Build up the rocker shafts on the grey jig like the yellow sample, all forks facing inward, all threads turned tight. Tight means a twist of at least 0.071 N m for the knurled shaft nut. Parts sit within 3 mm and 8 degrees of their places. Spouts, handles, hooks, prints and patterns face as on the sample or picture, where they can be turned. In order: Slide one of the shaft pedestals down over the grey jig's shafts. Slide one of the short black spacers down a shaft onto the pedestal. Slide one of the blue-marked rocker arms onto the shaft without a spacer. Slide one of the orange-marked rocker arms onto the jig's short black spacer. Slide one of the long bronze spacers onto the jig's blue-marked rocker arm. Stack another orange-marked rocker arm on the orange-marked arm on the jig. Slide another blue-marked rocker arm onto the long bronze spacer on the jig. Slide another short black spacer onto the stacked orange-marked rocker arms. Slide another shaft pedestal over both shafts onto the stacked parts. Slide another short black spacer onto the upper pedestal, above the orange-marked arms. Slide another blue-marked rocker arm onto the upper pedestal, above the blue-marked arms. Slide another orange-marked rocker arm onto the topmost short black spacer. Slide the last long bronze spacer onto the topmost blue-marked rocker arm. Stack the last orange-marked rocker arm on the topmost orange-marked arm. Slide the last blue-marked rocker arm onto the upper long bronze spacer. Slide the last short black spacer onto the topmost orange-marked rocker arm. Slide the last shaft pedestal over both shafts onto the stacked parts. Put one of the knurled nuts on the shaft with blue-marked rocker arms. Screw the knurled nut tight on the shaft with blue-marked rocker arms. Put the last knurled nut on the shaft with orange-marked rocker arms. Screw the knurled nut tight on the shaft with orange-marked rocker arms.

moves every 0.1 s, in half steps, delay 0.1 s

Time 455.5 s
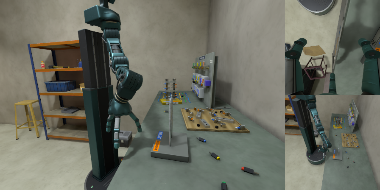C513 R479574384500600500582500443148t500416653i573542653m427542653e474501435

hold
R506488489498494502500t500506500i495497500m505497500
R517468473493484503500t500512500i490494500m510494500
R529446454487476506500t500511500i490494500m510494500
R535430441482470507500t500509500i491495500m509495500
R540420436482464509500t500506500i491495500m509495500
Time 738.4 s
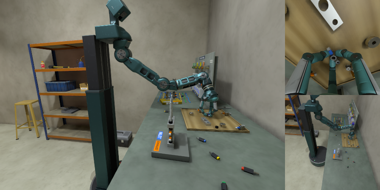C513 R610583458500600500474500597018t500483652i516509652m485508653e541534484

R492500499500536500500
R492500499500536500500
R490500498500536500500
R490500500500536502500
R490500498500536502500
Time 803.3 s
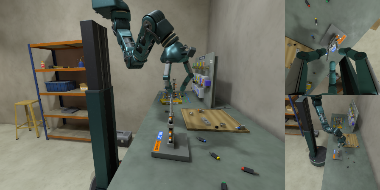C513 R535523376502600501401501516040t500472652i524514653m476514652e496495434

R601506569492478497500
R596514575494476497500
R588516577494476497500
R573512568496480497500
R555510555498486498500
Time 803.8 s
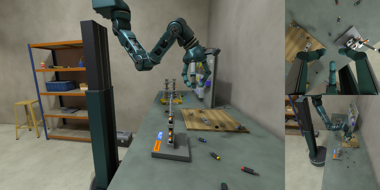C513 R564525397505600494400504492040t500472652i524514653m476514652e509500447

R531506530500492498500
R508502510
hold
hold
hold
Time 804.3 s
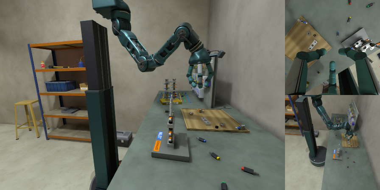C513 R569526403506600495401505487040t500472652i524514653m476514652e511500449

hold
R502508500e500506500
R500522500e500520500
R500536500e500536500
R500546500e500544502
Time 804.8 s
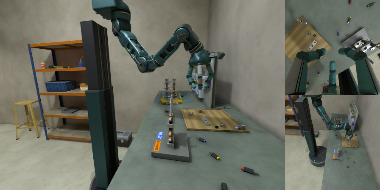C513 R569528403506600495401505488040t500472652i524514653m476514652e511502449

R500552500e497546504
R500546500e498544502
R500542500e500542500
R500542500e500542500
R500542500e500542500
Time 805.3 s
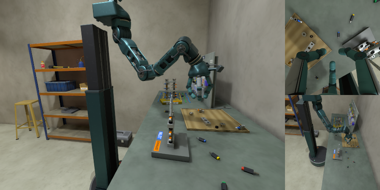C513 R569541403506600495401505487040t500472652i524514653m476514652e510514449

R500542500e500542500
R500540500e500542500
R500540500e500542500
R500532500e502540498
R500518500e503528496
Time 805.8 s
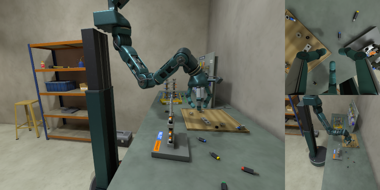C513 R569553403506600495401505488040t500472652i524514653m476514652e510526449

hold
hold
hold
hold
hold
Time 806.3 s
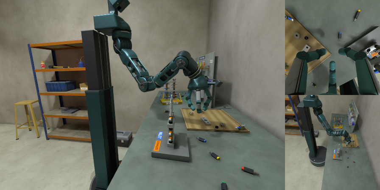C513 R569555403506600495401505488040t500472652i524514653m476514652e511529448

R513502527500494500500
R528504556500488502500
R542506581502482502500
R550506595502480502500
R551506601502478502500
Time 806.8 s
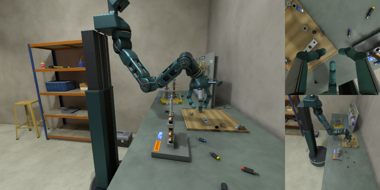C513 R576556416505600496403504478040t500472652i524514653m476514652e513531453

R551506601502478502500
R551508601504478503500
R550508603504478503500
R550506603502478502500
R551508601502478502500
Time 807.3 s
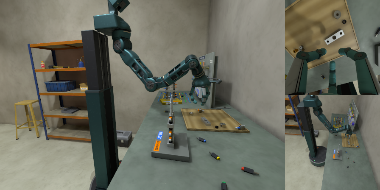C513 R590558444503600498409502458040t500472652i524514653m476514652e521532465

R551510601502478502500
R549512600502478502500
R549516600502478500500
R547524600502480500500
R544540591502482500500
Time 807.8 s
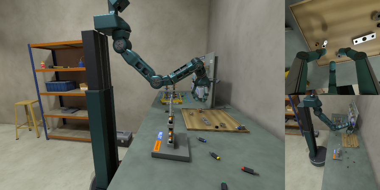C513 R603561472501600499420500440040t500472652i524514653m476514652e529529477

R538554578502484500500
R522564547502490500500
R508564514
R498540498
hold
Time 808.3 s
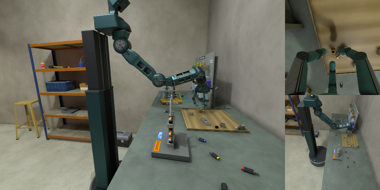C513 R610576485499600500426500433040t500472652i524514653m476514652e533528484

R498502498
hold
R500500500
hold
hold
hold
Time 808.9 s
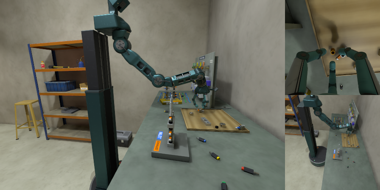C513 R610577485500600500426500433040t500472652i524514653m476514652e532528484

hold
Rt500505500i495497500m504498500
hold
Rt500505500m504498500
Rt500503499i495497498m504498499
Rt500511496i486492493m514492494
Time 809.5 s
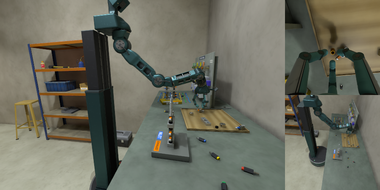C513 R610577485500600500426500433030t500477652i520511653m479512652e532528484

Rt500502499i497498499m502499499
Rt500507497i492495496m508495496
Rt500495502i507504503m494503503
R500504500i507504503
R500510500t500495503
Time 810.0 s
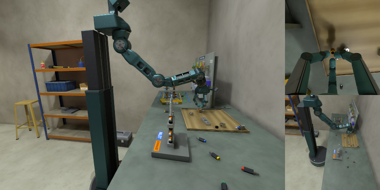C513 R610577485500600500426500433017t500482651i513508650m486508650e532528484

R500518500
R498522500498500500500
R498522500
R500520500
R500512498
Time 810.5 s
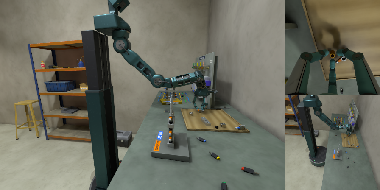C513 R609582485500600499426500433027t500478653i519511652m482511652e531529484

R500504498
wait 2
Rt500503500i498499500m502499500
Rt500506500i496498500m504498500
hold
Rt500506500i496498500m504498500
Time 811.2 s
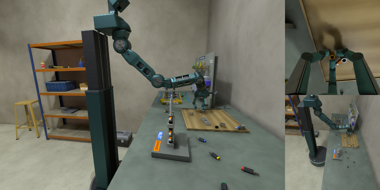C513 R609583485500600500426500433023t500481653i517510652m483510652e531529484

Rt500506500i496498500m504498500
Ri496498500m504498500
Rt500501499i496497500m504498500
Rt500503498i497498498m503498498
Rt500505497i496498497m504498497
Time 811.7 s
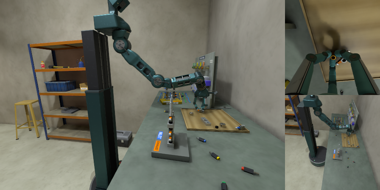C513 R609583485500600500426500433012t500487653i513508653m487508653e531529484

Rt500505498
hold
hold
hold
hold
